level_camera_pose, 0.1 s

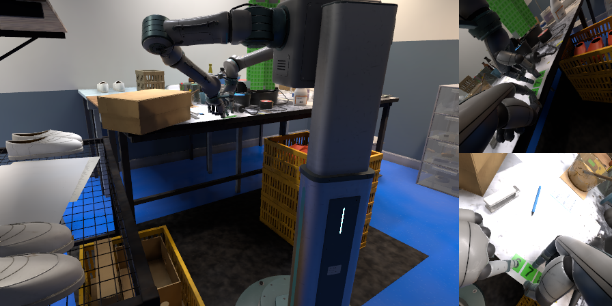R 3 259 1393, 29 89 -36, -56 46 69, 10, tips 15 27 122, 15 68 123, 6 36 87, -8 32 78, -18 32 70. L -45 286 1305, 1 99 12, -14 12 -98, 0, tips 33 -78 95, 29 -110 116, 5 -29 74, -8 -26 68, -19 -28 64. Camera 1083, 0 32 95, 100 -1 0
R501565598529589464444546569010t500500500i500500500m500500500r500500500l500500500 L489571576501599512486512402000t500500500i500500500m500500500r500500500l500500500

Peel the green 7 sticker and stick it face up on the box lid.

R501565599529589464444546569010i499500500r500499499 L488574576500600508486508401000i499512504l501500500
